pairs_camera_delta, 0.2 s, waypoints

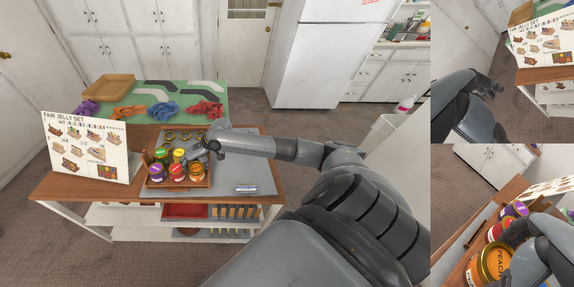R -83 102 700, 1 69 72, -100 3 -2, 62, tips 17 7 124, 27 85 125, 6 86 124, -14 43 57. L -554 187 166, 0 69 72, 57 59 -57, 96, tips 17 13 122, 29 -106 123, 6 -107 125, -18 -107 121. Base. Head -35 46. Camera 694, 0 -69 -72

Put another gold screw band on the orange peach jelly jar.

R: position x=+0 y=+3 z=+5 rotation rx=+0.1 ry=+22.4 rz=+23.2 grip=-15 thumb thumb_x=+1 thumb_y=+18 thumb_z=-1 index index_x=+0 index_y=-8 index_z=+0 middle middle_x=+0 middle_y=-11 middle_z=-2 ring ring_x=+0 ring_y=-1 ring_z=+0 | L: position x=+0 y=-1 z=+1 | base forward=-1 left=+0 turn_left=+0.0 | head pan=+0.1 tilt=+0.0
